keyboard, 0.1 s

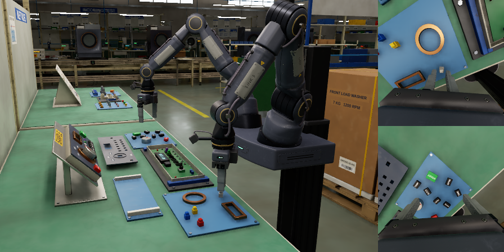R -196 382 1674, 0 100 0, 44 0 90, 110. L 102 436 996, 0 100 0, 21 0 98, 23. Base. Camera 1302, 0 24 97, 100 -1 0

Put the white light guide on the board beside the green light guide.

L> f2 w1
